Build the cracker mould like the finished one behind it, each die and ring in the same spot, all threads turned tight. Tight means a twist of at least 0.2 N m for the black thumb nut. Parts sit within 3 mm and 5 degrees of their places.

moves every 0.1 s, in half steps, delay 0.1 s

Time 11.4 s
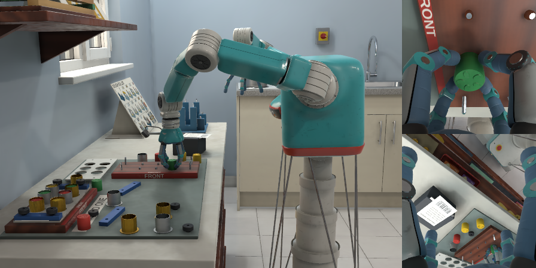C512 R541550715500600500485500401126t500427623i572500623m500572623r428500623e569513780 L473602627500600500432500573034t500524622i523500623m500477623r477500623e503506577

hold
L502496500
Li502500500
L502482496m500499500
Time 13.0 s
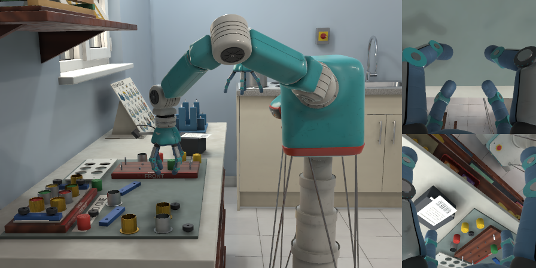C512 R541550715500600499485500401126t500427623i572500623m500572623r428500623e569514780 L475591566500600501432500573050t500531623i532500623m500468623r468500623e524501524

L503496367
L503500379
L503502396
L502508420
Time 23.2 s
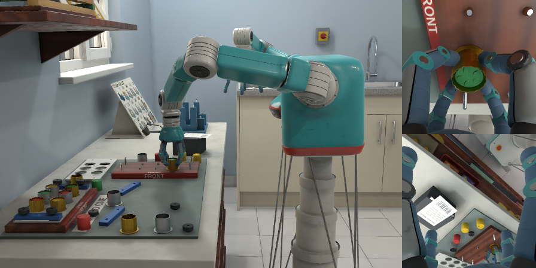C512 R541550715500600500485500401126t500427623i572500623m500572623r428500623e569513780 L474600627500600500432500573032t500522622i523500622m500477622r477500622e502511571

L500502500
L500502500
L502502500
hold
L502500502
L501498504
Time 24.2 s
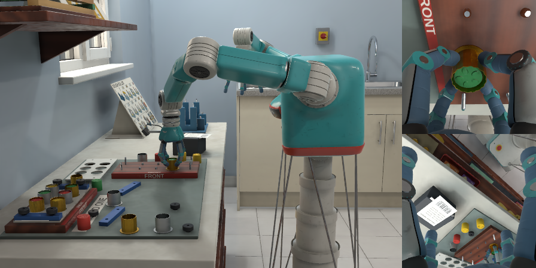C512 R541550715500600500485500401126t500427623i572500623m500572623r428500623e569513780 L474601627500600500432500573032t500522622i523500622m500477622r477500622e502511571

L506494501i484501493m499518492r515501494
L504494499i484501493m499518492r515501494
L502496498i484501493m499518492r515501493
L502500500i484501493m499518492r515501493
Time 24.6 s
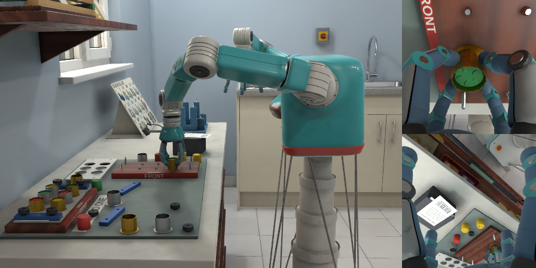C512 R541550715500600500485500401126t500427623i572500623m500572623r428500623e569513780 L474600627500600500432500573032t500522622i523500622m500477622r477500622e502511571

L502502500i484501493m499518492r515501493
L502502500i484501493m499518492r515501493
L504502501i484501493m499518492r515501494
Li484501493m499518492r515501494
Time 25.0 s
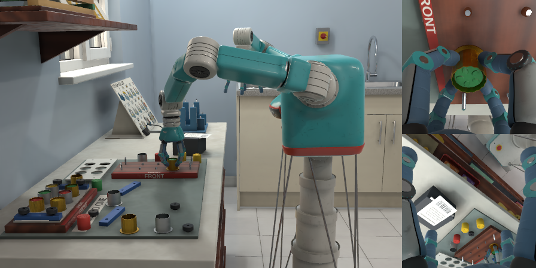C512 R542550715500600500485500401126t500427623i572500623m500572623r428500623e569513780 L474601627500600500432500573032t500522622i523500622m500477622r477500622e502511571

L506500499i484501493m499518492r514501494
L504498499i484501493m499518492r514501494
Li484501493m499518492r514501494
L502500498i484501493m499518492r515501494
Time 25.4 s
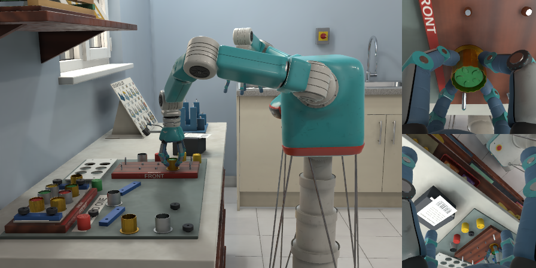C512 R541550715500600500485500401126t500427623i572500623m500572623r428500623e569513780 L474601627500600500432500573032t500522622i523500622m500477622r477500622e502511571

L502502498i484501493m499518492r515501494
Lt500488494i484501493m499518492r515501494
Li484501493m499518492r515501494
L504500497i484501493m499518492r515501494
L505500495i484501493m499518492r515501494
L505498495i484501493m499518492r515501494
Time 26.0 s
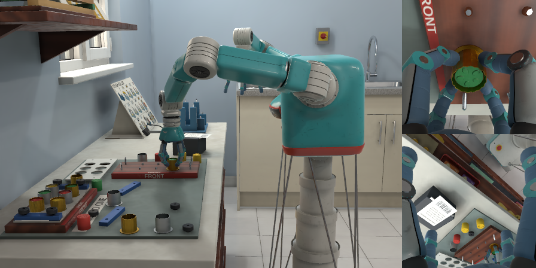C512 R541550715500600500485500401126t500427623i572500623m500572623r428500623e569513780 L474601627500600500432499573032t500523622i523500622m500478622r477500622e502511571

L502496496i485501493m499517492r515501493
Li485501493m499517492r515501493
L502500498i485501493m499517492r515501493
Li485502493m499517492r515502493
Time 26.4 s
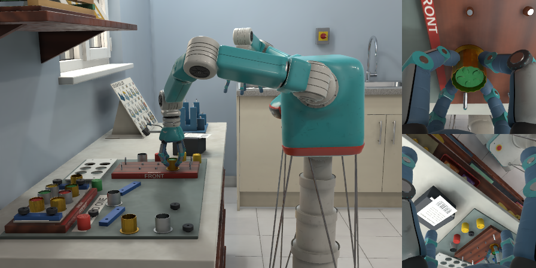C512 R541550715500600500485500401126t500427623i572500623m500572623r428500623e569513780 L474601627500600500432500573032t500523622i523500622m500478622r477500622e502511571

L500502498i485502493m499517492r515502494
Li485502493m499517492r515502494
L502502498i485502494m499518493r515502494
Li485502494m499518493r515502494
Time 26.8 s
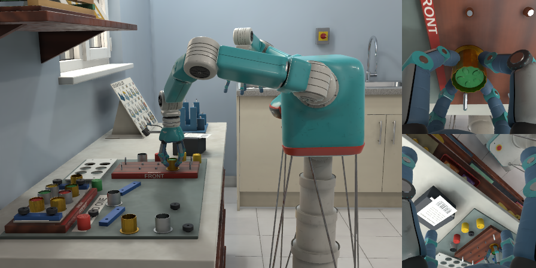C512 R542550715500600500485500401126t500427623i572500623m500572623r428500623e569513780 L474601627500600500432500573032t500522622i523500622m500477622r477500622e502511571

Li485502494m499518493r515502494
Li485502494m499518492r515502494
Li485502494m499518492r515502494
L502500498i485502494m499518492r515502494
L500498498i485502494m499518492r515502494
L498496498i485502494m498518492r515502494
L498498498i485502494m498518492r515502494
L498496500i485502494m498518492r515502494
L498494502i485502494m498518492r515502494
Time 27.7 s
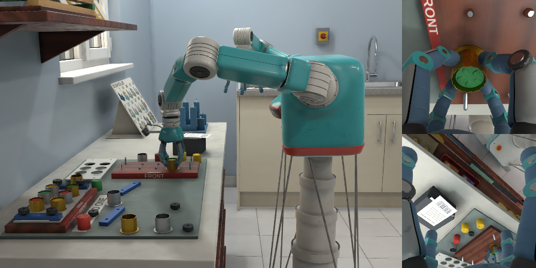C512 R541550715500600500485500401126t500427623i572500623m500572623r428500623e569513780 L474601627500600500432500573032t500522622i523500622m500477622r477500622e502511571

L500496502i485502494m498518492r515502494
L500500502i485502494m498518492r515502494
L502502500i485502494m498518492r515502494
L502502500i485502494m498518492r515502494
